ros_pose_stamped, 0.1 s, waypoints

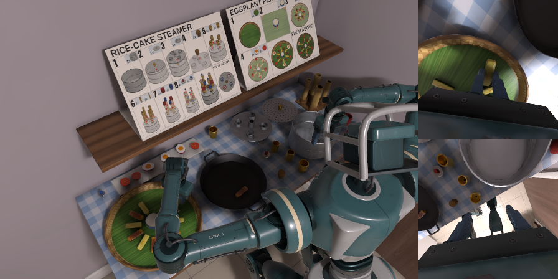R 335 -154 187, 0 0 -100, -4 -100 0, 76. L 357 442 54, 0 -1 -100, -79 -62 1, 18. Base. Camera -276 567 1090, 63 -24 -74, -36 -93 0
right_pose: {position: {x: 0.3347, y: -0.1540, z: 0.1874}, orientation: {x: 1.000, y: -0.021, z: -0.002, w: 0.002}}
right_gripper: {position: 0.0760}
left_pose: {position: {x: 0.3575, y: 0.4421, z: 0.0543}, orientation: {x: 0.900, y: -0.436, z: 0.003, w: 0.004}}
left_gripper: {position: 0.0184}
base: {forward: 0.0000, left: 0.0000, turn_left: 0.000}

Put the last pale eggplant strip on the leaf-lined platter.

right_pose: {position: {x: 0.3340, y: -0.1533, z: 0.1882}, orientation: {x: 1.000, y: -0.017, z: 0.000, w: 0.002}}
left_pose: {position: {x: 0.3725, y: 0.4953, z: 0.0443}, orientation: {x: 0.923, y: -0.386, z: 0.002, w: 0.001}}
left_gripper: {position: 0.0158}
base: {forward: 0.0001, left: 0.0000, turn_left: 0.000}
